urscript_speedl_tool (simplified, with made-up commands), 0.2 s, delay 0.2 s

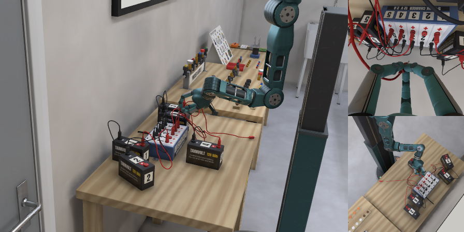R 87 673 1674, -63 64 43, -68 -19 -71, 5, tips 0 -14 151, 3 2 150, -13 7 151. Base. Camera 888, 3 39 92, 100 -6 0

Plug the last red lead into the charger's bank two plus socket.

speedl(in_tool([0.080, 0.088, 0.134, 0.28, 0.57, -0.99]), a=5)
rq_move(255)
set_thumb([0.000, 0.000, 0.000])
set_index([0.000, 0.000, 0.000])
set_middle([0.000, 0.000, 0.000])
set_base([0.000, 0.000, 0.00])
